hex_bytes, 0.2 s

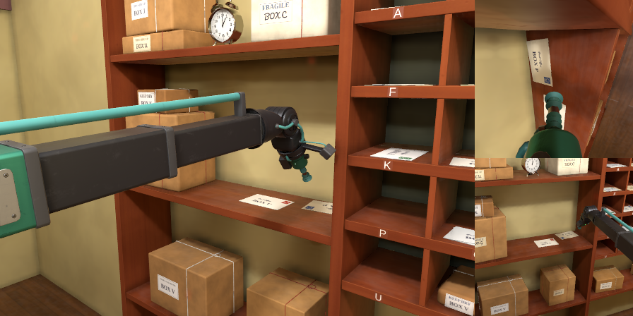R 175 232 937, 42 78 45, -29 59 -75, 40. Camera 1314, 0 19 98, 100 1 0

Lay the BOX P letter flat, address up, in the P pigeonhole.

719704A076A377E8B6000
